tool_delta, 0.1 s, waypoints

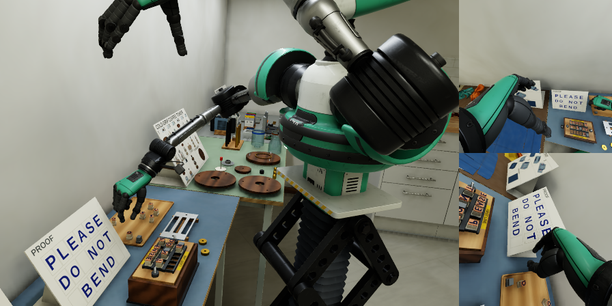R -266 499 887, -15 98 -8, -60 -16 -78, 10, tips 15 29 124, 15 64 125, 6 44 74, -10 40 66, -21 39 60. L -134 16 583, -12 94 33, 94 0 34, 96, tips 15 12 123, 21 -106 124, 4 -106 125, -13 -107 122, -28 -104 102. Base. Camera 611, 2 31 95, 100 -6 0

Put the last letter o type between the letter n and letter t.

R485494506499499489499i500499500m500499500r500500500l500500500 L500499500 B500500500
